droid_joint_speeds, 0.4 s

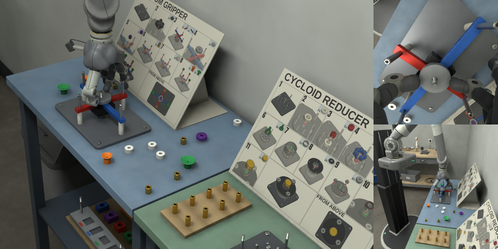R joints -28 42 -6 126 16 16 -57, 434 154 76, -2 1 -100, 56 83 -1, 44, tips 0 -36 159, 30 96 176, 0 31 160, -30 95 176. Torso joints 919. Camera 224 -1316 962, 25 80 -55, 96 -27 5

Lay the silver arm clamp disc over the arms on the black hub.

[0.01, 0.02, 0.01, -0.01, 0.00, -0.01, 0.00, 0.68, 0.000, -0.018, 0.011, 0.000, 0.000, 0.000, 0.000, 0.029, 0.008, 0.000, 0.000, 0.000, 0.000]
